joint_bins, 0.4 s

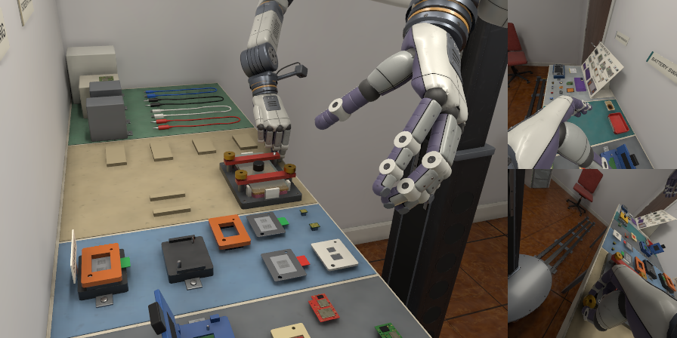R joints 11 55 -66 114 59 -37 -42, 262 -140 19, 0 0 -100, 6 100 0, 9, tips 15 30 124, 15 64 125, 7 44 64, -10 41 57, -21 40 52. L joints -20 64 8 138 14 -88 142, 448 428 306, 70 -12 -70, -3 -99 13, 96, tips 15 12 123, 21 -106 124, 4 -106 125, -13 -107 122, -28 -104 102. Torso joints 901. Base. Camera 674 750 480, -33 -83 -46, -93 36 3

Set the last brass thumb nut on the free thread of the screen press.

131 139 135 152 125 116 145 0 128 128 128 128 128 128 128 129 127 127 129 127 128 129 127 128 128 128 128 128 128 128 255 128 128 128 128 128 128 128 128 128 128 128 128 128 128 128 128 128 128 128
